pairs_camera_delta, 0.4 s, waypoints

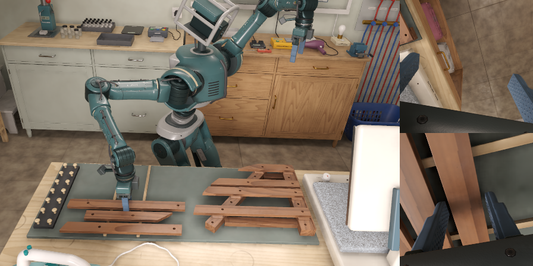R -262 252 1258, -5 83 55, -2 -55 83, 46. L 403 -325 1447, -5 84 55, 48 -46 75, 110. Base. Camera 952, 5 -83 -55

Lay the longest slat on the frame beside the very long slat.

R: position x=+0 y=+2 z=+1 rotation rx=-0.1 ry=+0.0 rz=+0.0 grip=-11 | L: position x=+0 y=+0 z=+0 | base forward=+0 left=+0 turn_left=+0.0
